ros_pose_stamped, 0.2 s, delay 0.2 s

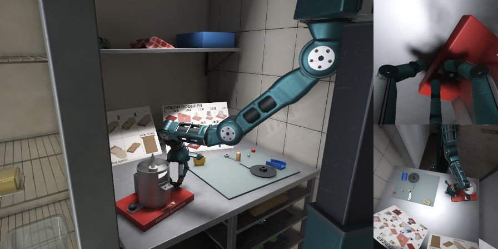R 450 325 53, -8 11 -99, -52 85 14, 37, tips 0 -28 152, 23 13 152, -23 13 152. Base. Camera -501 546 601, 92 -26 -29, -27 -96 -1
pose: {position: {x: 0.4499, y: 0.3251, z: 0.0529}, orientation: {x: 0.270, y: -0.960, z: -0.064, w: 0.023}}
gripper: {position: 0.0375}
thumb: {thumb_x: 0.0000, thumb_y: -0.0282, thumb_z: 0.1525}
index: {index_x: 0.0227, index_y: 0.0131, index_z: 0.1522}
middle: {middle_x: -0.0231, middle_y: 0.0134, middle_z: 0.1519}
base: {forward: 0.0000, left: 0.0000, turn_left: 0.000}

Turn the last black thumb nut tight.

pose: {position: {x: 0.4212, y: 0.3465, z: 0.0541}, orientation: {x: 0.270, y: -0.960, z: -0.068, w: 0.017}}
gripper: {position: 0.0392}
thumb: {thumb_x: 0.0000, thumb_y: -0.0280, thumb_z: 0.1526}
index: {index_x: 0.0246, index_y: 0.0146, index_z: 0.1526}
middle: {middle_x: -0.0241, middle_y: 0.0144, middle_z: 0.1529}
base: {forward: -0.0001, left: 0.0000, turn_left: 0.000}
